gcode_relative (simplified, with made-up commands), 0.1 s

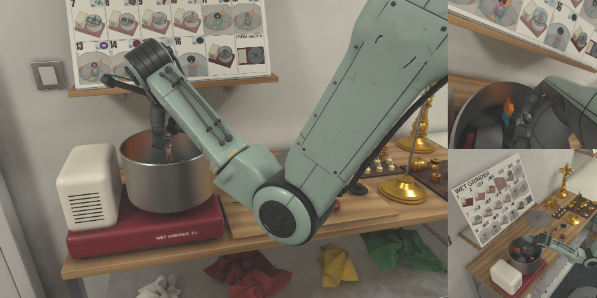R 604 -188 232, 18 0 -98, 18 -98 4, 10, tips 22 36 128, 24 75 130, 8 54 76, -13 52 67. Base. Camera 115 381 562, 45 -78 -43, -87 -49 -3

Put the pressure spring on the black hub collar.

G91 G1 X0.4 Y0.0 Z-7.1 A0.0 B0.0 C0.0 S0.0
